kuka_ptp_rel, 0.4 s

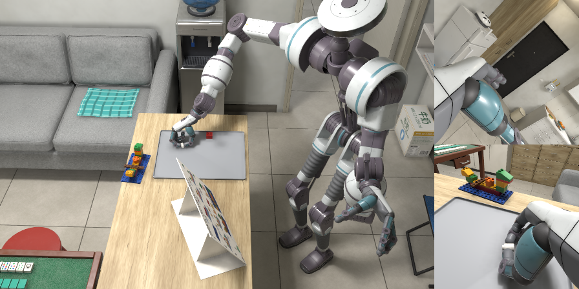R joints 20 76 -42 110 13 -33 108, 564 -454 8, 22 36 -91, 85 -53 -1, 2, tips 24 41 133, 27 72 135, 9 55 79. L joints 31 17 35 138 -11 -78 94, 542 621 524, 96 21 -16, 22 -98 0, 119, tips 21 14 152, 30 -130 154, 6 -130 154. Torso joints 518. Base. Camera 1315 1076 1616, -39 -62 -68, -85 53 0

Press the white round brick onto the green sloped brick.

R: PTP_REL {A1 0.01, A2 -0.58, A3 -0.18, A4 -0.80, A5 -0.18, A6 0.58, A7 -0.54}
R: GRIP(0.0)
R: SET_thumb({thumb_x 1.5, thumb_y -0.3, thumb_z 0.9})
R: SET_index({index_x 0.3, index_y -1.3, index_z -1.0})
R: SET_middle({middle_x 0.0, middle_y 1.0, middle_z 0.1})
L: PTP_REL {A1 0.03, A2 -0.01, A3 -0.11, A4 0.00, A5 -0.11, A6 -0.02, A7 0.01}
